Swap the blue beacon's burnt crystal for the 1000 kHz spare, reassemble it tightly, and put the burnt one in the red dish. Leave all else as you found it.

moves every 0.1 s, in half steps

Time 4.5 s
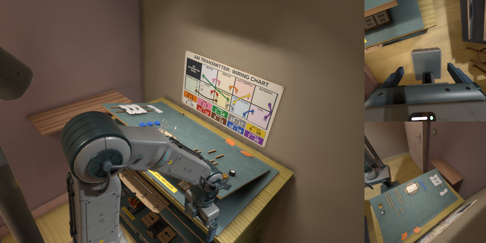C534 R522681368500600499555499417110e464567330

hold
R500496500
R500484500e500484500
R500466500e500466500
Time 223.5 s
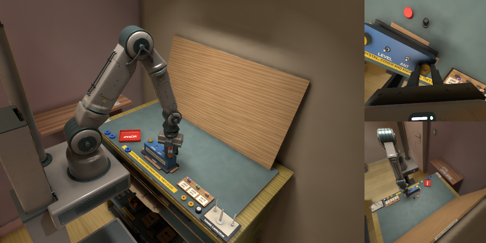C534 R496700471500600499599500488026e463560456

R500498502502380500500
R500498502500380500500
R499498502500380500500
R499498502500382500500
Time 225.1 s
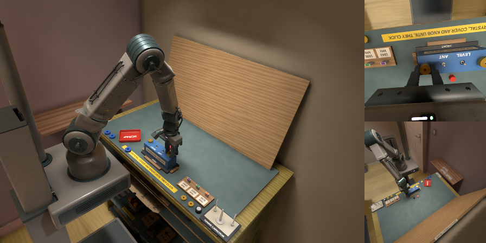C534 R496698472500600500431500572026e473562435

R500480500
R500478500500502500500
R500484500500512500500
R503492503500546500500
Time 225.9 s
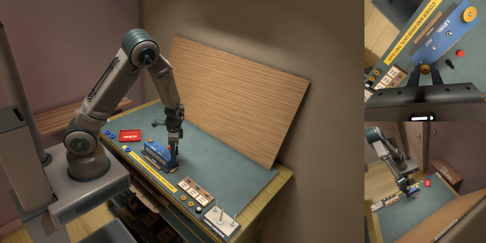C534 R499694474500600500504500600026e469560439

R526498525500616500500
R529500528500616500500e493506549
R532500530500616500500e494508551
R532500530500616500500e495510548
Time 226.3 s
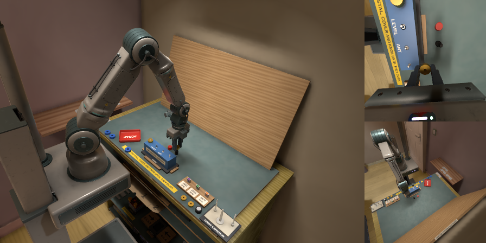C534 R505694480500600500577501564026e468561449

R531498528500616500500e495510546
R529502526502616500500e495512546
R524510525500616500500
R521542520500616500500
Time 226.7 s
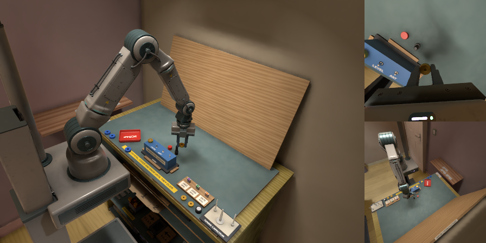C534 R511696485500600500599500487026e467564459

R518574516500612500500
R511598510500592500500
R505598505500564500500
R502574501502534500500
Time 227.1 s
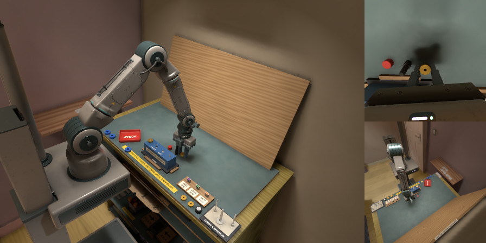C534 R513715487499600499576500435026e474576471

R502542500
R500516500
hold
hold
R500500500
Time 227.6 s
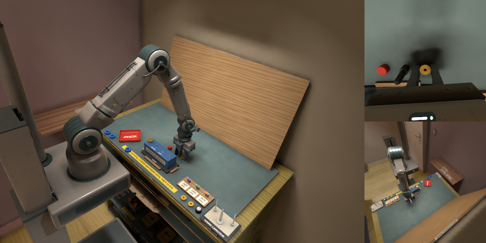C534 R513718487500600500574500433026e477579472

hold
hold
hold
R500500500500500500512
hold
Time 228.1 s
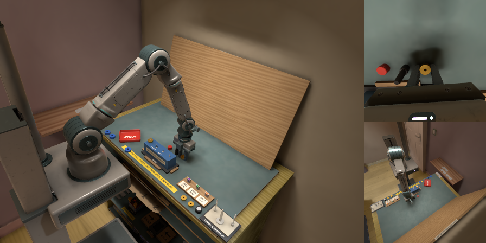C534 R513718487500600500574500433035e477579472

hold
hold
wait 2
R500470500
R498438500500502500500
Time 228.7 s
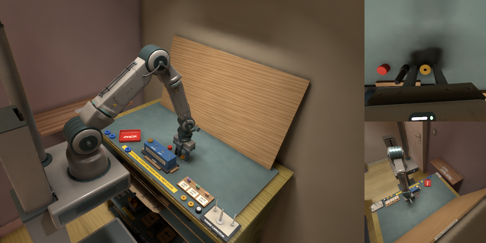C534 R513716487500600500574500433038e476578471

R496406501500506500500
R492398500500516500500
R482418504498552500500
R467454508499590502500
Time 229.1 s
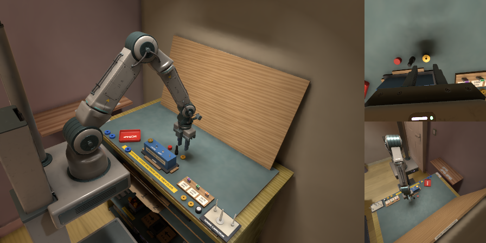C534 R512699487500600501568500427038e464566468

R448484514500612502500
R434496516500620502500
R428500517500622502500
R426500519500622502500
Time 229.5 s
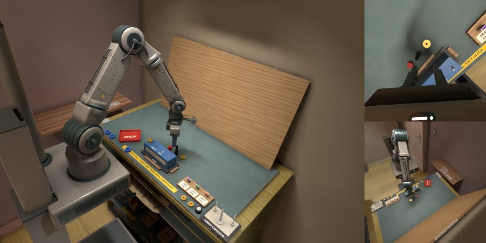C534 R499695490500600500485500401038e452563475

R426502517499622502500
R426500517499622502500e421500541
R426500517499622502500
R426500517500622500500
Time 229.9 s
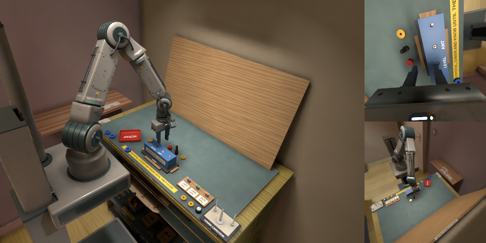C534 R484695494499600500415499448038e436563483

R430502517500622500500
R436502515500618502500
R453502511499604502500
R471500507499584502500
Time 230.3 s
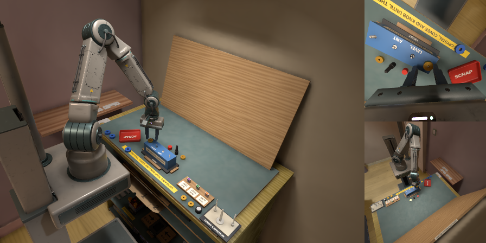C534 R471695497500600500404500527038e422564488

R486500503500550500500
hold
hold
hold
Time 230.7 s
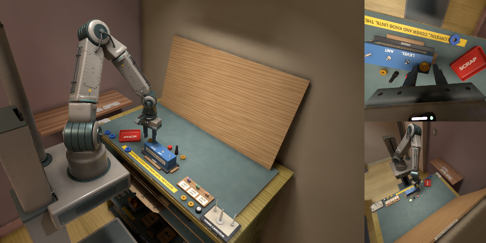C534 R470695497500600500412500547038e418565489

R502510501
R504520501500500502500
R504526501
R502522501500500500500
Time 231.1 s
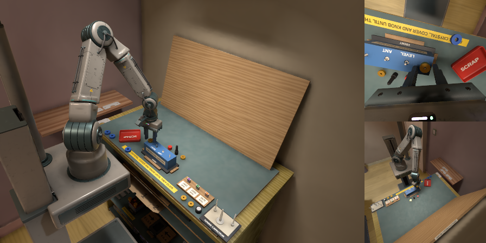C534 R470699498499600500412499547038e421567491

R500514500
hold
hold
R500500500500500500462
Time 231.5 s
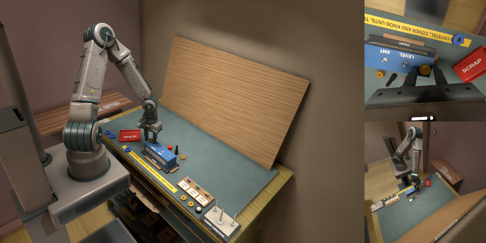C534 R470700498500600500412500547038e422568492

hold
hold
hold
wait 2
R500500500500452500500
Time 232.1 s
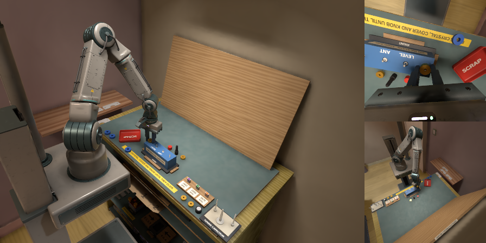C534 R470700498500600500411500545026e422568492

R500500500500406500500
R500500500500382498500
R500500500501380498500
R500500500501380498500
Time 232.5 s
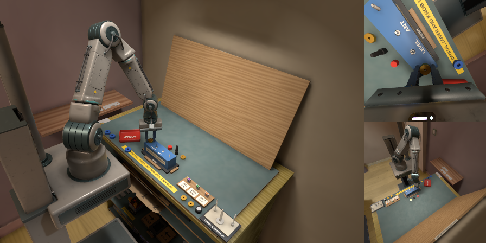C534 R470700498500600499406499465026e429564487

R500500500501380498500
R502500501501380498500
R502500501502380500500
R502500501502380500500
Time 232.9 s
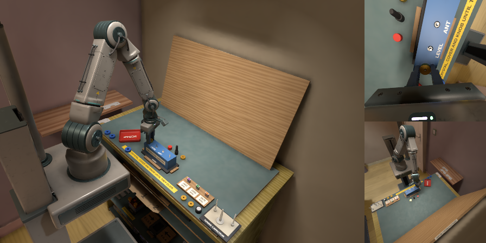C534 R470700498499600499465499406026e436562482

R502500501502382500500
R502500501502382500500
R503500503504380499500
R503500503504380499500
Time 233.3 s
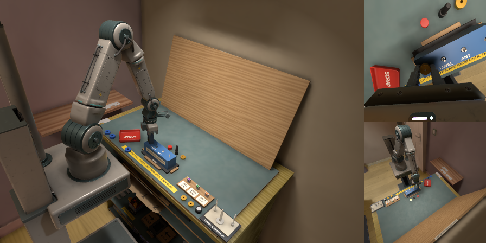C534 R470700498500600499547499412026e442561477

R503500503502380500500
R503500503502380500500
R503500503502380500500
R503500503502382500500
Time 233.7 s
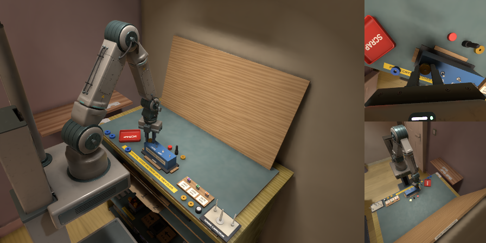C534 R470700498500600499597500478026e448560472

R503500503502382500500e526500481
R503500503502380500500
R503500503502380500500
R501500504502380500500
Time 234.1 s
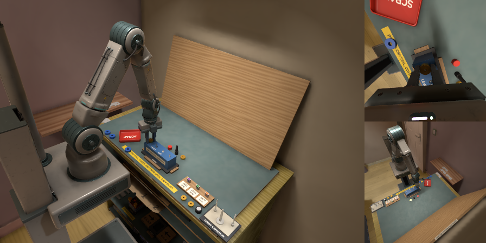C534 R470700498500600499581500558026e454560468

R501500504500380500500
R501500504500380500500
R501500504500382500500
R501500504500382500500
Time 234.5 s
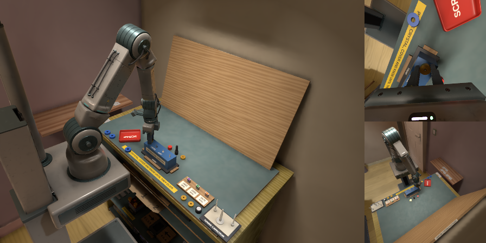C534 R470700498500600500510500599026e460561463

R501500504500380500500
R501500504500380500500
R500500502500380500500
R502500501498380500500
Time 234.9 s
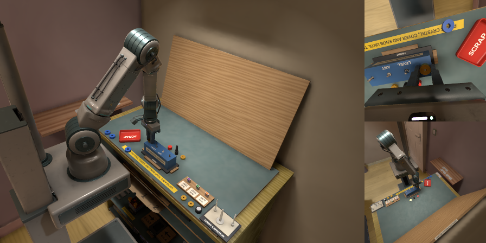C534 R470700498500600500431500573026e468563457

R502500501498388500500e534516478
R502500501500428500500
R502500501500472500500
hold
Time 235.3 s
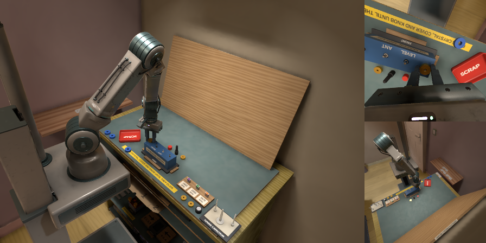C534 R470700499500600500407500537026e472565454

hold
R500500500500500500500
hold
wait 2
R500500500500502500510
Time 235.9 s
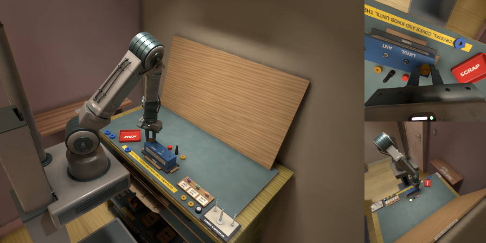C534 R470700499500600500407500537026e472565454

hold
hold
hold
R500500500500504500500
R502500500500538500500
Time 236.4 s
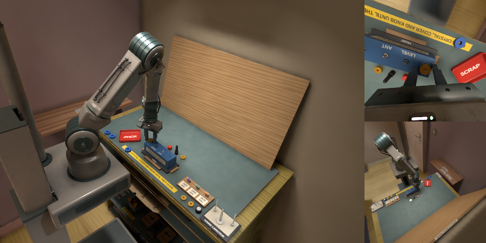C534 R470700499500600500408500538036e472565454

R502500500500584500500
R500500500500612500500
R498500500500620500500
R500500500500620500500
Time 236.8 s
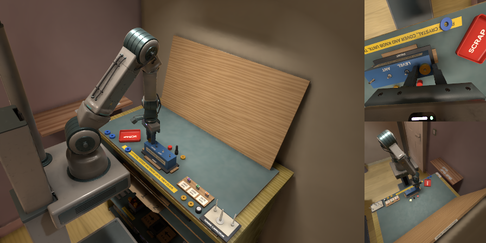C534 R470700499500600500453500588036e466563459

R500500498500620500500
R500498500500620500500
R500498500500620500500
R500500500500618500500
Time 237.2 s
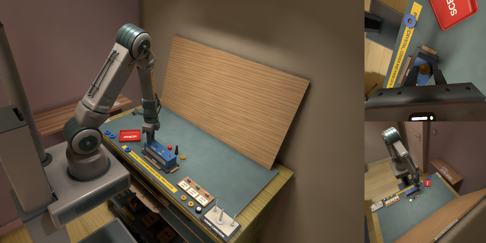C534 R470700498500600500536500593036e459561464

R500500500500618500500
R500500500500620500500
R500500498500620500500
R500500498500620502500
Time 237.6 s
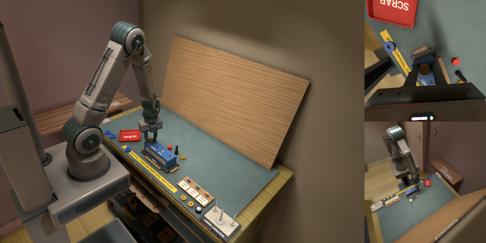C534 R470700498500600500594500534036e453560468

R500500500500618502500
R500500500500618500500
R498500500500618500500
R498498500500620502500e465500527
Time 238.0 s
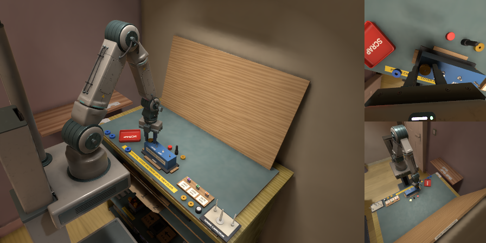C534 R470700498500600500588500452036e448560473

R500498500500620502500
R500500500499618502500
R500502500499618502500
R500500500500620500500
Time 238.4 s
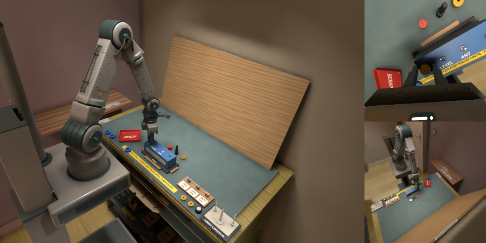C534 R470700498499600500522500402036e441560478

R500498500500620500500
R498500499500618500500
R500500500500618502500
R500500500500620502500
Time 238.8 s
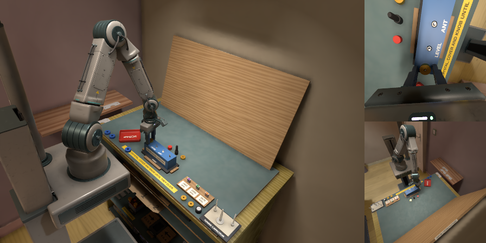C534 R470700498500600500441500419036e434562483

R500500500499620502500
R500500500498618500500
R500500500498618500500
R500500498500620500500
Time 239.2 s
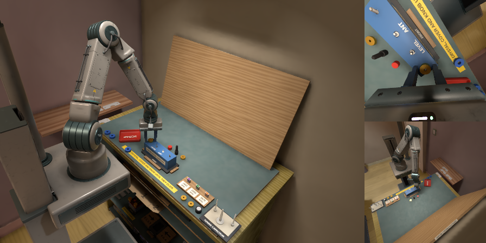C534 R470700498500600500400500491036e426565489

R500500498500618502500
R500500500500582502500
R500500502500536500500
hold
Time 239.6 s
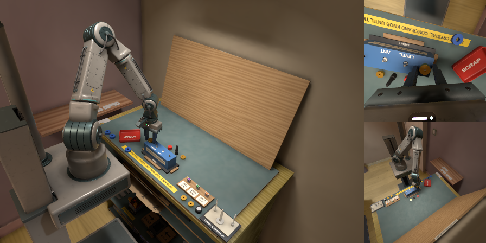C534 R470700498500600500412500548036e422567492

hold
R500500498500498500464
hold
hold
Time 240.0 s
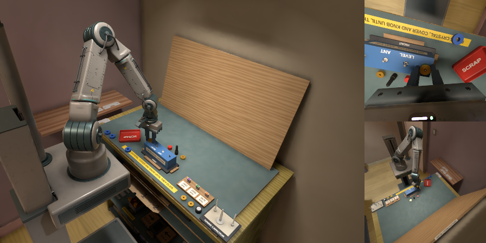C534 R470700498500600500412500548026e422567492

R500500500
R500500500500496500500
R500500500500462500500
R500500500500416500500
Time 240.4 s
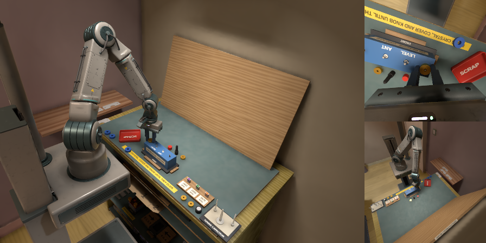C534 R470700498500600500405500531026e423567492

R500500500500388498500
R500500500500382498500
R500500500501380498500
R500500500501380498500
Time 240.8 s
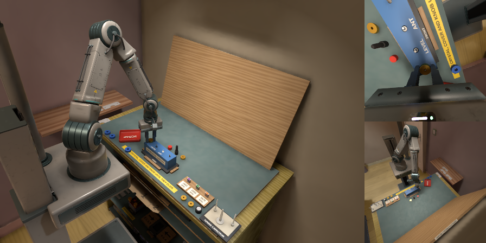C534 R470700498500600500413500450026e430563486

R500500500501380498500
R500500500501380498500
R500500500501380498500
R500500500501382498500
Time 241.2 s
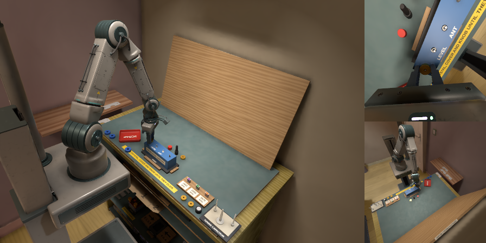C534 R470700498500600499481499402026e437561481

R500500502502382500500
R500500502502380500500
R500500502502380500500
R500500502502380500500
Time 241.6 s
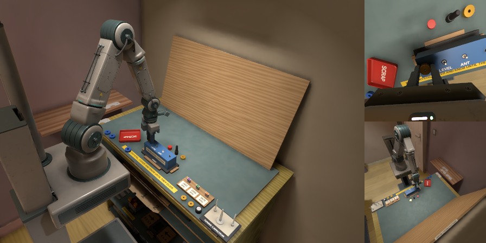C534 R470700498500600499561500421026e444560476

R500500502502382500500
R500500502502382500500
R500500502502380500500
R500500502502380500500e524500480
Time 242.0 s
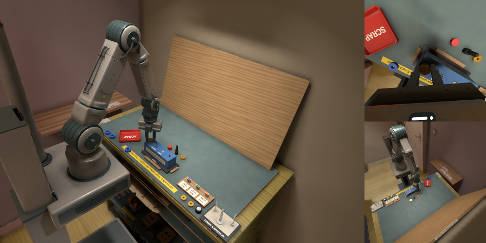C534 R470700498500600499600500494026e450560471

R500500502502380500500
R500500502502382500500
R500500502500382500500
R500500502500380500500
